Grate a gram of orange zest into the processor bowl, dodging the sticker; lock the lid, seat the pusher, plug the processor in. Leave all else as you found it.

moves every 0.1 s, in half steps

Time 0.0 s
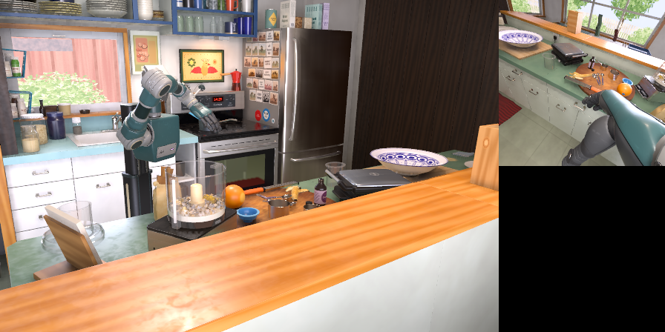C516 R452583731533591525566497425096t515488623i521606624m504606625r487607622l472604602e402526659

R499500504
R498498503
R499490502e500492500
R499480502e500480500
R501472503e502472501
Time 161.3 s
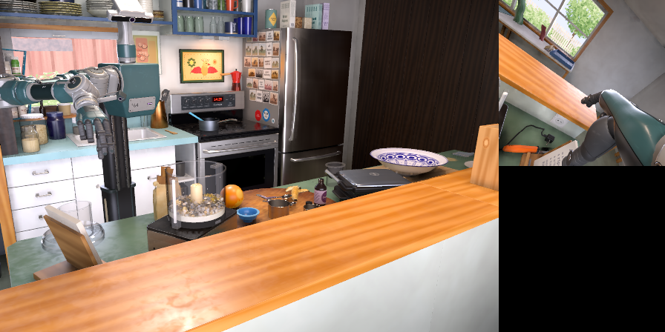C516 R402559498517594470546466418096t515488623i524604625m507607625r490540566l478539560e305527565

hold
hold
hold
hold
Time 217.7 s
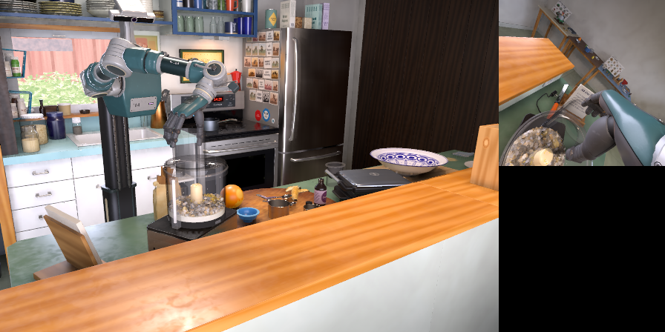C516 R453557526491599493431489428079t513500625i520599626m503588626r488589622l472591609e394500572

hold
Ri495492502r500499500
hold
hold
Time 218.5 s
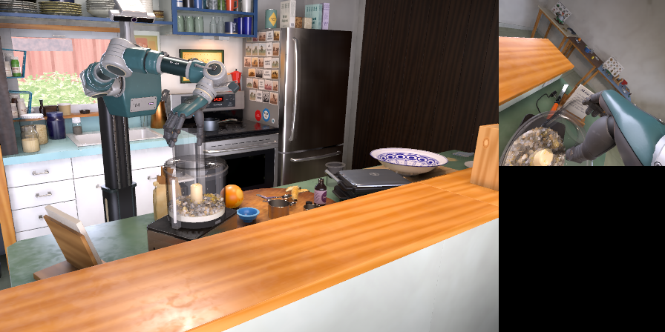C516 R453557526491599492431488428081t513500625i520604625m503588626r488589622l472591609e395500572

hold
Rr500499500
hold
hold
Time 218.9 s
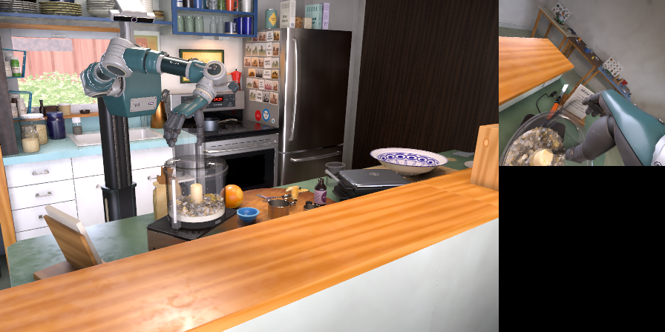C516 R453557526491599492431488428081t513500625i520604625m503588626r488589621l472591609e395500572

hold
Rr500501500
hold
hold
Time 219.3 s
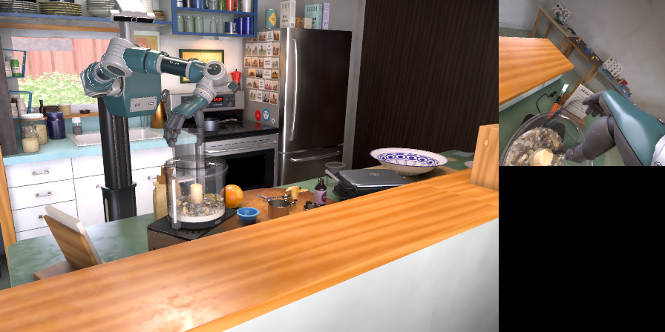C516 R453557526491599492431488428081t513500625i520604625m503588626r488589622l472591609e395500572

hold
Rr500499500
hold
R490506501
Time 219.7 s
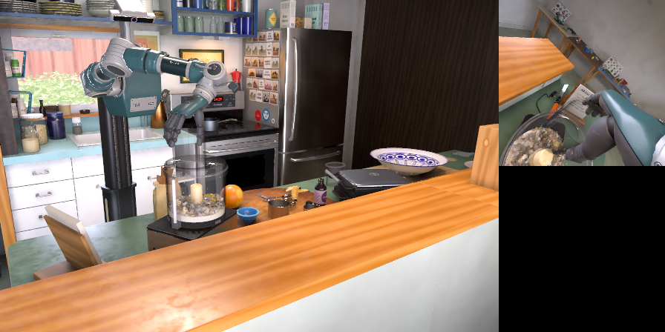C516 R453557526491599492431488428081t513500625i520604625m503588626r488589621l472591609e395500572

R490502501
R490498501i494487503r500501500
R490494501
hold
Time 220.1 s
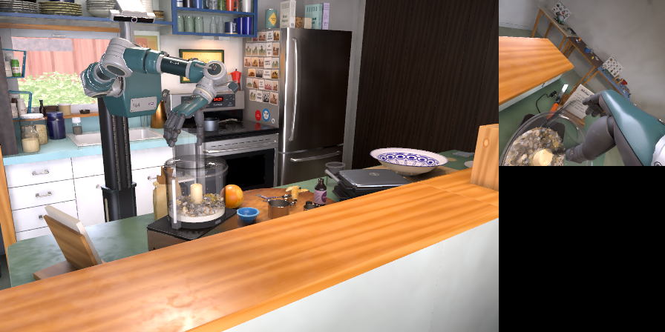C516 R453557526491599493432488428081t513500625i519604625m503588627r488589622l472591609e394500572

R490494501
Ri495487503r500499500
hold
hold
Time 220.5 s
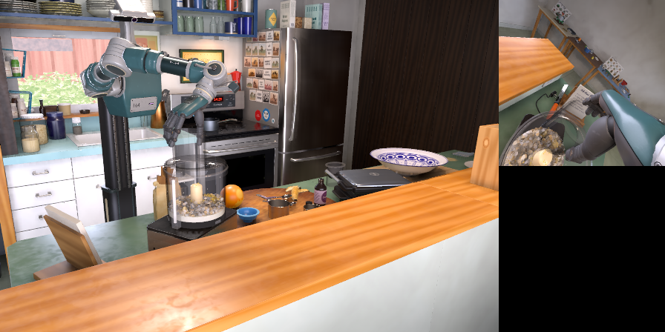C516 R453557526491599492432488428081t513499625i519604625m503588627r488589622l472591609e394500572

hold
Rr500501500
hold
hold
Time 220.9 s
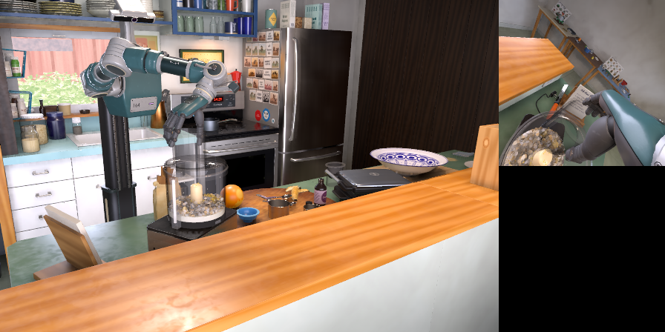C516 R453557526491599493432488428081t514499625i519604625m503588627r488589622l472591609e394500572

hold
Rr500499500
hold
hold
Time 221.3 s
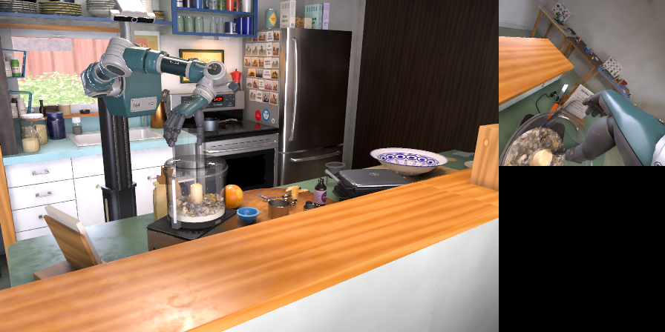C516 R453557526491599493432488428081t514499625i519604625m503588627r488589622l472591609e394500572

hold
Rr500501500
hold
hold
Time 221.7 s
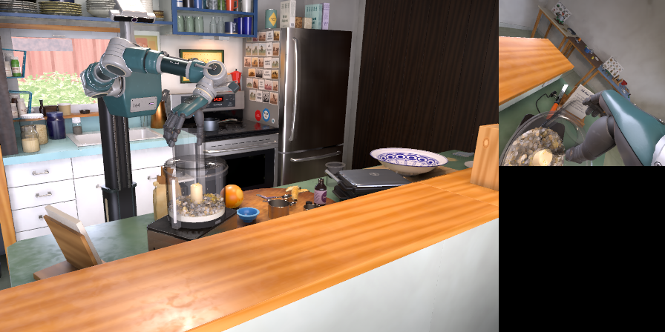C516 R453557526491599493432488428081t514499625i519604625m503588627r488589622l472591609e394500572

hold
Rr500499500
hold
hold
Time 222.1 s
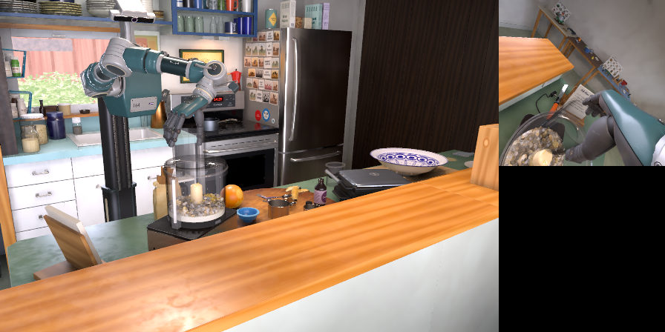C516 R453557526491599493432488428081t514499625i519604625m503587627r488589622l472591609e394500572

hold
Ri495487503m499490498r500501500
hold
hold
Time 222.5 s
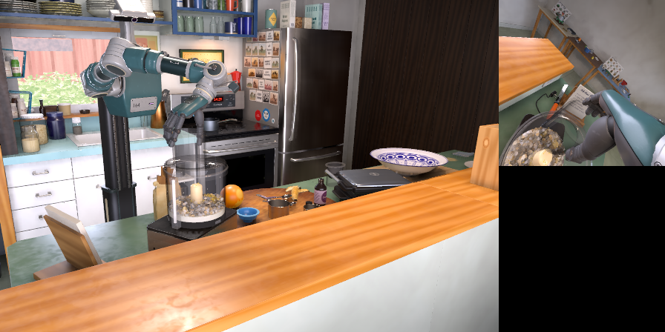C516 R453557526491599493432488428081t514499625i519604625m502587626r488589622l472591609e394500572

hold
Rt513530500i498488503r500499500
Rt508513501i498495501m500496499
Rt500499500i499500500m500501500r500501500
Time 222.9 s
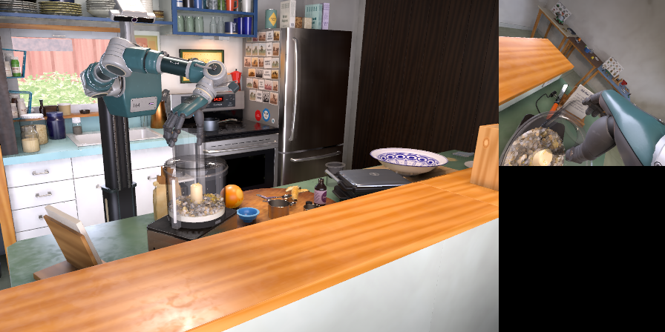C516 R453557526491599492431488428081t513499625i520604625m502587626r488589622l472591609e394500572

Ri499501500r500502500l500501500
R492496502t501500500m500502500r500503500l500502499
Rt501501501m500503500r500503500l500503499
Rt501500501m500505500r500504500l500505498
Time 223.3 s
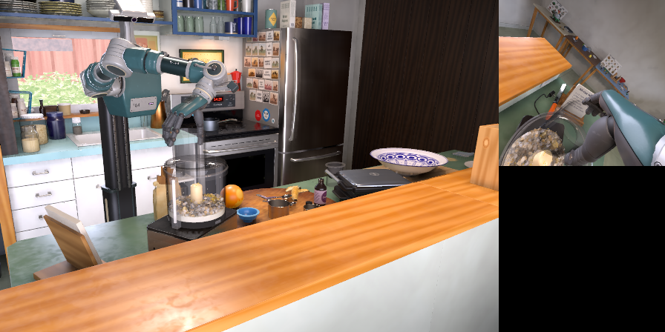C516 R452557526491599492429488431089t513493623i520604625m502589626r488591622l473591609e395500572

Rt502496500i500502500m501514500r500510500l499512495
Rt503497499m501515499r500513500l500510495
hold
Rt503501500i501501500m501505499r500506500l499505497
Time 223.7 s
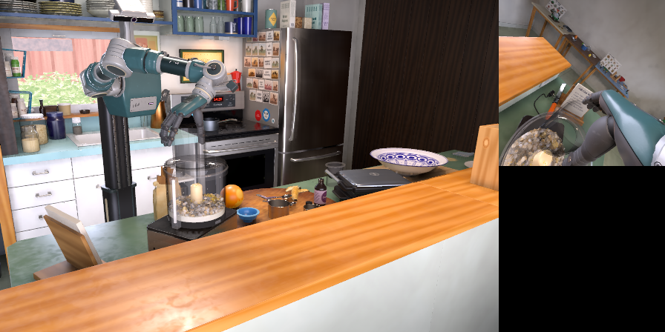C516 R452557526491599492428488432096t514486622i520606624m503605626r488604622l473602604e395500572

Rl499503498
Rt502502501
Rt502503501
hold
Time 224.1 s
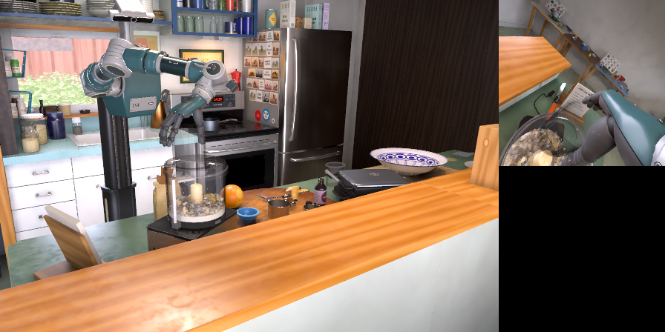C516 R452557525492599492428489432096t515486622i521606624m504606625r488607622l473601604e395500572

Rt502505501
Rt502504501
hold
Rt501503501
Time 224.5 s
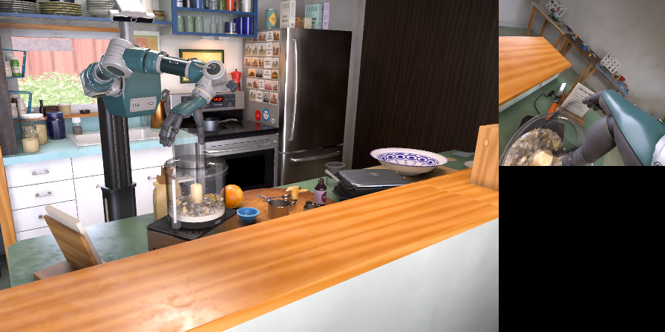C516 R452557526492599492428489432096t516490623i521606624m504606625r488607622l473601604e395500572

hold
hold
hold
Rt502502500
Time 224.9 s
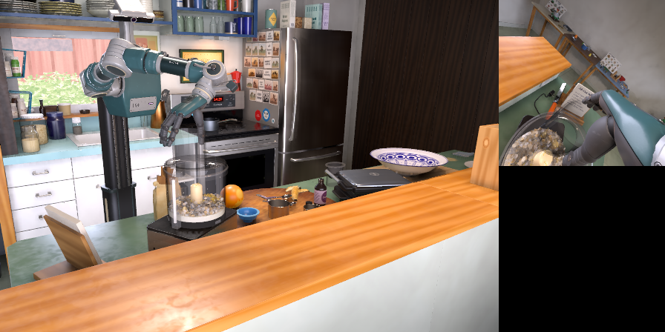C516 R452557526492599492428489432096t515490623i521606624m504606625r488607622l473601604e395500572

hold
hold
hold
hold
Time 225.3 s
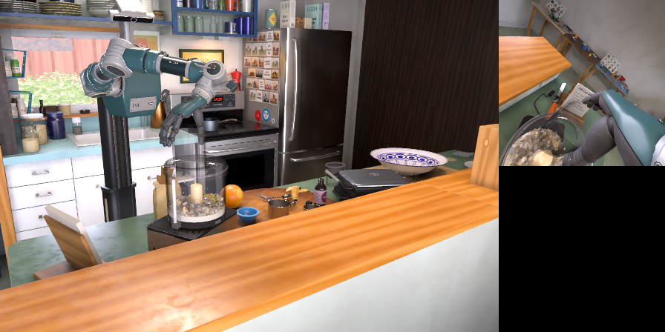C516 R452557526492599492428489432096t515491623i521606624m504606625r488607622l473601604e395500572

hold
hold
hold
hold
